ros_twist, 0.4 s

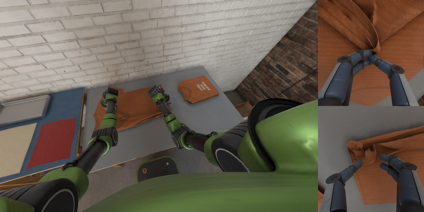R 561 -180 63, 0 0 -100, -1 100 0, 40, tips 0 -29 146, 12 28 147, -12 28 147. L 654 257 33, 0 0 -100, -1 100 0, 0, tips 0 2 141, 12 -5 144, -12 -3 143. Base. Head -15 58. Camera 101 -17 855, 51 -14 -85, -26 -97 0

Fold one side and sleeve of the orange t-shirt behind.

right_twist: {linear: {x: 0.059, y: -0.001, z: 0.064}, angular: {x: 0.00, y: 0.00, z: 0.00}}
right_gripper: {position: 0.053}
right_thumb: {thumb_x: 0.000, thumb_y: -0.011, thumb_z: 0.000}
right_index: {index_x: 0.000, index_y: 0.014, index_z: 0.000}
right_middle: {middle_x: 0.000, middle_y: 0.013, middle_z: 0.000}
left_twist: {linear: {x: 0.000, y: 0.000, z: 0.000}, angular: {x: 0.00, y: 0.00, z: 0.00}}
left_gripper: {position: 0.000}
left_thumb: {thumb_x: 0.000, thumb_y: 0.000, thumb_z: 0.000}
left_index: {index_x: 0.000, index_y: 0.000, index_z: 0.000}
left_middle: {middle_x: 0.000, middle_y: 0.000, middle_z: 0.000}
cmd_vel: {linear: {x: 0.000, y: 0.000}, angular: {z: 0.000}}
head: {pan: 0.00, tilt: 0.00}
